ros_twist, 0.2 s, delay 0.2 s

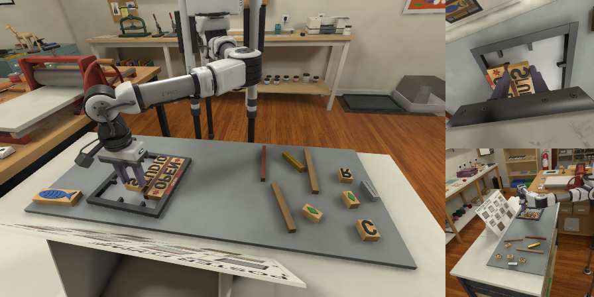R 801 -123 72, 0 0 -100, -8 -100 0, 41. Base. Camera 1160 203 469, -79 -16 -59, -17 98 -4

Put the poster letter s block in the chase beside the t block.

twist: {linear: {x: -0.001, y: 0.002, z: -0.013}, angular: {x: 0.00, y: 0.00, z: 0.00}}
gripper: {position: 0.033}
cmd_vel: {linear: {x: 0.000, y: 0.000}, angular: {z: 0.00}}
